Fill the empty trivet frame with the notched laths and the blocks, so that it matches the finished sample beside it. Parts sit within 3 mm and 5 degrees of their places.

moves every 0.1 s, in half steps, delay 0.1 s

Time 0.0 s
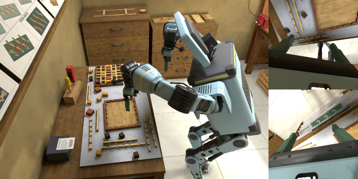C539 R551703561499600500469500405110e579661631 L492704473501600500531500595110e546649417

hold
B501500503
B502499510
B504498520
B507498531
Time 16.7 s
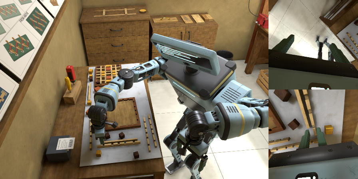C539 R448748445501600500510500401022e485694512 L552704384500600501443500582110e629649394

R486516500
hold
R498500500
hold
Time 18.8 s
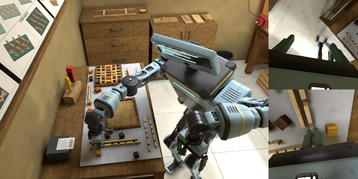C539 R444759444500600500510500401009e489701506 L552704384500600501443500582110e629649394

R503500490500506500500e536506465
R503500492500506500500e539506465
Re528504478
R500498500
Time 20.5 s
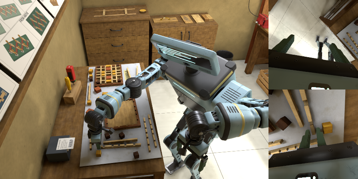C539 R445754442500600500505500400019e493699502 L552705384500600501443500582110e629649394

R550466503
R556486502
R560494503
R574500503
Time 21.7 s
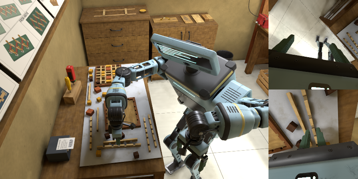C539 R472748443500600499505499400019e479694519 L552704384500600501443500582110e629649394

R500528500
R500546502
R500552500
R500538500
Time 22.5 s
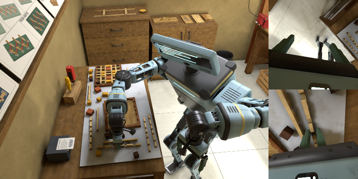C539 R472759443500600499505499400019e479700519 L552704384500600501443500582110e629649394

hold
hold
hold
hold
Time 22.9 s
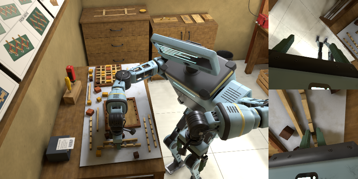C539 R472759443500600499506499400019e479700519 L552704384500600501443500582110e629649394

hold
hold
hold
R500484500
R500466500500502500500
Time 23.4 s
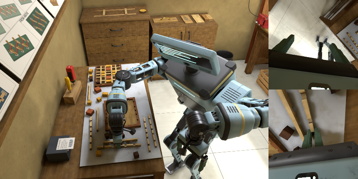C539 R472759443500600499505499400010e479700519 L552705384500600501443500582110e629649394

R501442508500506500500
R503430521502512498500
R503446537502524498500
R505474551504532501500
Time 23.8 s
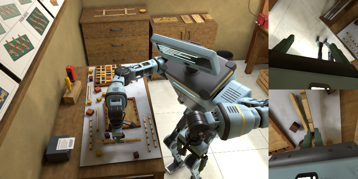C539 R472748445500600500501500400010e478694522 L552705384500600501443500582110e629649394

R503490559504536501500
R505494559504538499500
R505498559505538497500e482488554
R505498559504536499500e484488552
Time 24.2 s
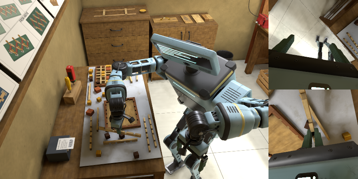C539 R473744457500600502475502403010e473691532 L552705384500600501443500582110e629649394

R505500559504536499500
R505502559504538499500
R506500557504538499500
R506498557505536497500
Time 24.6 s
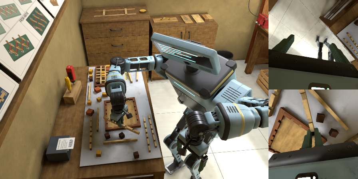C539 R474744470502600504449505414010e470690544 L552705384500600501443500582110e629648393

R508500558503536496500
R506500557502538498500
R506498557505538497500
R506498557505536497500
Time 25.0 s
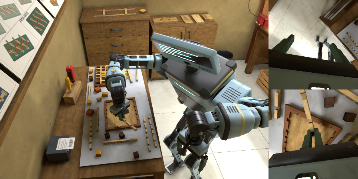C539 R476744484505600506425507435010e468690556 L552705384500600501443500582110e629648393

R508500558503536496500
R507502560503536496500
R506502557503536496500e503498559
R506504557503538496500e507498560
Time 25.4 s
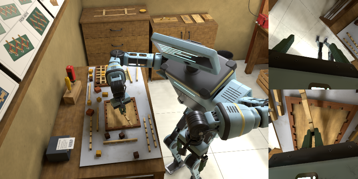C539 R477744497509599506410511458010e468691568 L552704384500600501443500582110e629648393

R506508555503536496500e509504562
R505510549500532498500
R505522537502524498500
R503522523502514498500
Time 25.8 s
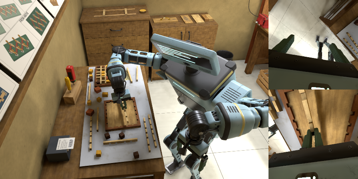C539 R479746508512599503402513482010e470691581 L552704384500600501443500582110e629649394

R501514510500506498500
R500506502
hold
hold
hold
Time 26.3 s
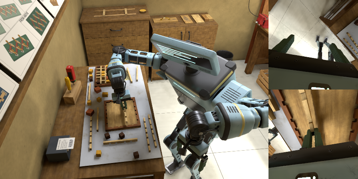C539 R479749510513599503402514487010e470693585 L552704384500600501443500582110e629649394

R500504500
R500508500
R502512500
R502512498
R500512498
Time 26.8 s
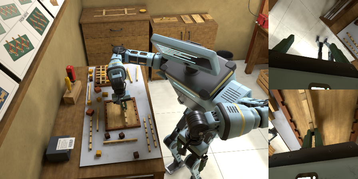C539 R479751510513599503402514487010e470694585 L552704384500600501443500582110e629649394

R500512500
R500512500
R500510500
R500508498
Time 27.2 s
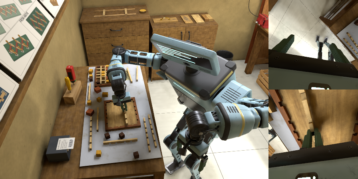C539 R479753510513599503402514487010e470695584 L552704384500600501443500582110e629649394

R501506494498500500500
R501504494
R499504496
R497504495
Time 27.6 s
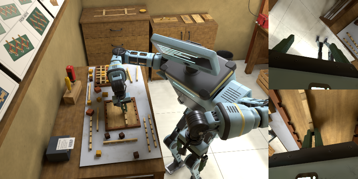C539 R479754510514599503402514487010e470695584 L552704384500600501443500582110e629649394

R492504497
R492506497497500506500
R494508497498500516500
R496510497497500520500
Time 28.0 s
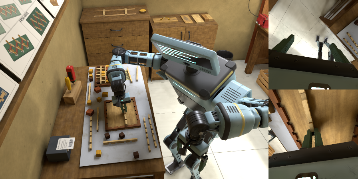C539 R478755509513599502402513486010e470695584 L552704384500600501443500582110e629649394

R498512498498500516500
R500512498499500510500
R500512498499500508500
hold
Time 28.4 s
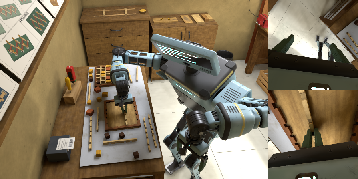C539 R479757509501600501401502486010e470696584 L552704384500600501443500582110e629649394

hold
hold
R498500500500500500500
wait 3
R500500500500500500510
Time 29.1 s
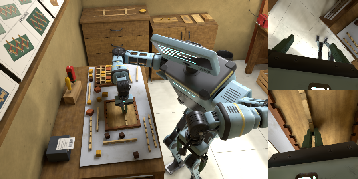C539 R479757509500600501401500486010e470696584 L552704384500600501443500582110e629649394

R500500500500500500508
hold
hold
hold
R500490500
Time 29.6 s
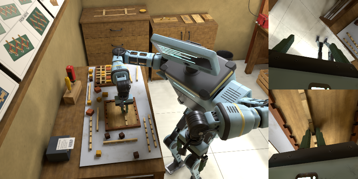C539 R479757509500600501401500486018e470696584 L552704384500600501443500582110e629649394

R502476498
R514452488
R530436474500500500503
R551448453
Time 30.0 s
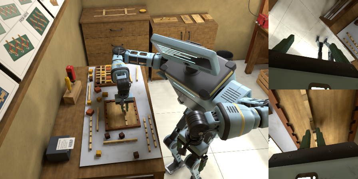C539 R479753509500600501401500487018e470693584 L552704384500600501443500582110e629649394

R570472434e486472417
R582492425
R584498423500502500500
R584500423
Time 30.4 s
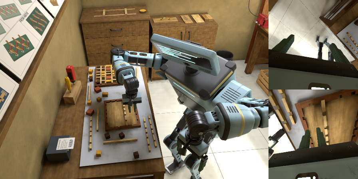C539 R494744496499600501401499486021e468688567 L552705384500600501443500582110e629649394

R584502425e512488389
R582506427500502500500
R575510430
R556516448
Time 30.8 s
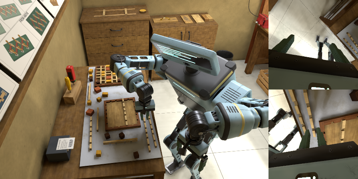C539 R512744479499600501401499488021e471686543 L552704384500600501443500582110e629649394

R533520470
R514516488
hold
hold
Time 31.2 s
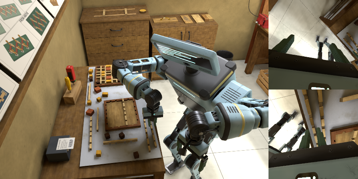C539 R520748472499600501401499488021e474688531 L552705384500600501443500582110e629649394

hold
R500514500498500500500
R498528498
R498544498498500500500
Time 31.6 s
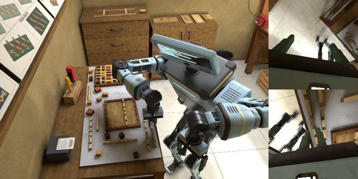C539 R520750471499600500401499488021e474688531 L552704384500600501443500582110e629649394

R500552498
R500540500
R500518500
hold
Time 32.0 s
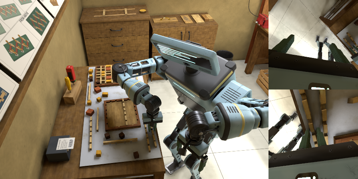C539 R520759471500600500401500488021e474694531 L552705384500600501443500582110e629649394

hold
R500500500500500500480
hold
hold
hold
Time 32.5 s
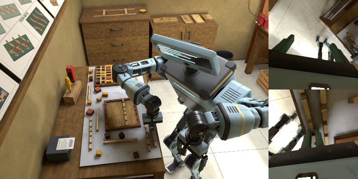C539 R520759471500600500401500488010e474694531 L552704384500600501443500582110e629649394

hold
hold
R500484500e500486502
R498464502e499476506
R493440509e498466516
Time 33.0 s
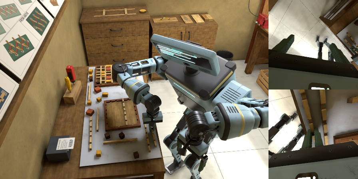C539 R520757471499600499401499488010e474693531 L552705384500600501443500582110e629649394

R482428524500500498500e490460539
R460446549501500494500e482472570
R441472572503500492500
R431490585503498490500
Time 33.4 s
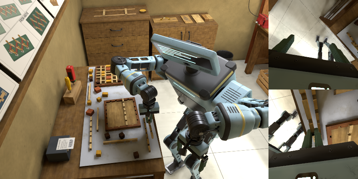C539 R516745477501600499401501488010e471686540 L553705384500600501443500582110e629649394

R431498587503498490500
R431500585503498492500
R431502583503498492500
R435512581503498492500e509518604
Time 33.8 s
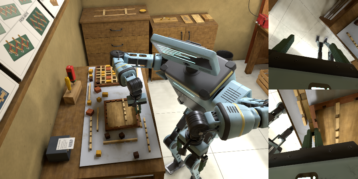C539 R499744497508600502401508487010e468690565 L552704384500600501443500582110e629649394

R443524572501500492500e515516591 Le500500500
R460528549
R480528523
R495522507
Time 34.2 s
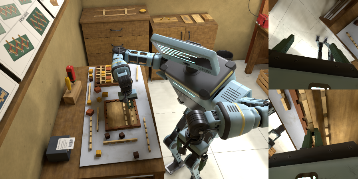C539 R488749511513599502402513487010e470693584 L552704384500600500443500582110e630649394

hold
hold
hold
R500500500
R500506500
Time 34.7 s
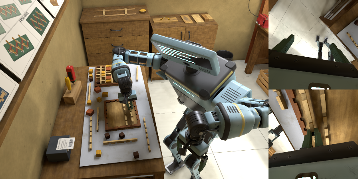C539 R488750511513599502402513487010e470695585 L552704384500600501443500582110e629649394

R500510500
R500512500
R500512500
R500512500
